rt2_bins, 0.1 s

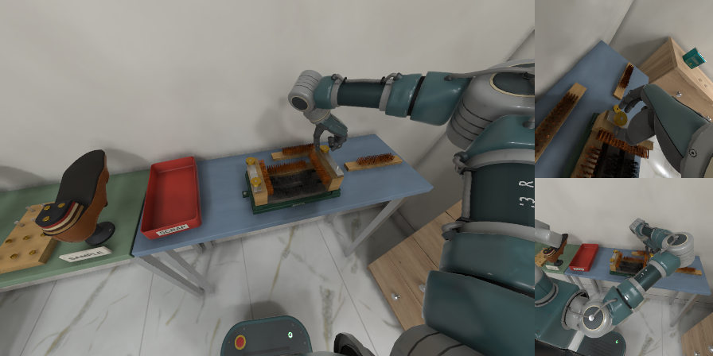R 586 -257 919, 0 0 -100, 6 -100 0, 35, tips 15 22 124, 24 72 125, 7 72 125, -10 40 66, -21 39 59. Base. Camera 132 -12 1299, 66 -7 -75, -11 -99 0

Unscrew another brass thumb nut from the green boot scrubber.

0 128 128 128 128 128 128 185 128 130 128 128 126 128 128 126 128 128 128 128 128 128 128 128 128 128
